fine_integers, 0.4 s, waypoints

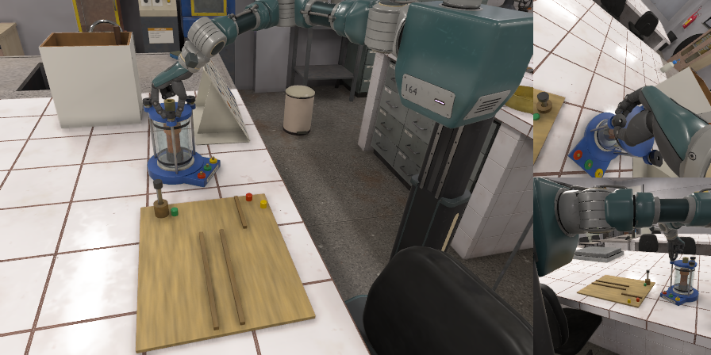R 534 -423 223, 0 -1 -100, 85 -53 0, 20, tips 12 27 124, 24 61 125, 7 64 126, -10 42 56, -22 42 51. Base. Camera 785 510 644, -43 -72 -55, -87 49 4
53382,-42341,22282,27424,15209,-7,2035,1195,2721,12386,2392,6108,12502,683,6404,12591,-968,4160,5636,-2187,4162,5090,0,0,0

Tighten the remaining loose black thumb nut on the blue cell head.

53331,-42498,22272,30085,8906,-39,564,1895,5721,11286,2192,4808,12002,583,4704,11791,-977,4178,5617,-2158,4165,5071,-11,-2,-3
